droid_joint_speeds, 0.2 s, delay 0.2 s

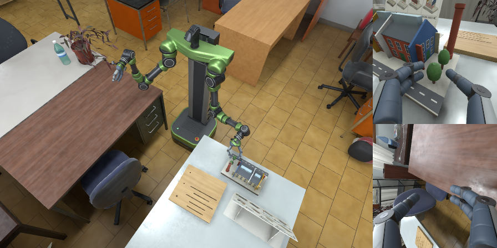R joints 52 38 139 60 -95 160, 483 -470 1157, 70 -9 -71, -69 -32 -65, 60, tips 0 -39 145, 12 38 146, -12 38 146. L joints 74 2 106 73 -96 29, 407 621 814, 84 40 -36, 41 -91 -5, 42, tips 0 30 145, 12 -29 146, -12 -29 146. Torso joints 459. Base. Camera 1208 698 2386, -46 -31 -84, -54 84 -1

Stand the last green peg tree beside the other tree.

[0.00, 0.00, 0.00, 0.00, 0.00, 0.00, 0.52, 0.000, 0.000, 0.000, 0.000, 0.000, 0.000, 0.000, 0.000, 0.000, 0.11, -0.07, 0.23, 0.05, -0.14, 0.13, 0.64, 0.000, 0.000, 0.000, 0.000, 0.000, 0.000, 0.000, 0.000, 0.000, 0.000, 0.000, 0.000, 0.00]
